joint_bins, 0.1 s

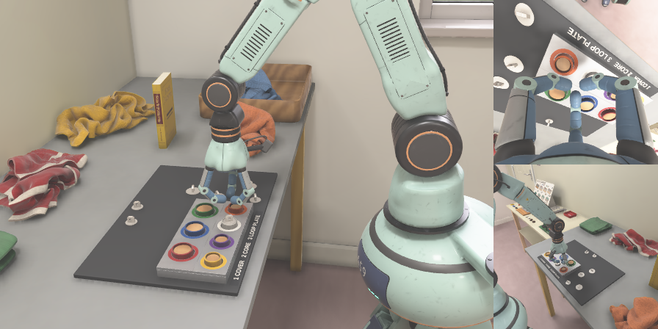R joints 21 11 126 5 36 -94, 338 -135 70, 0 0 -100, 36 93 0, 13, tips 0 -15 132, 13 7 132, -12 7 131. Torso joints 279. Base. Camera 484 840 633, -17 -88 -44, -98 20 -3

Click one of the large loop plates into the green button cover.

141 129 127 131 129 113 27 128 128 128 128 128 128 128 128 128 128 128 128 128
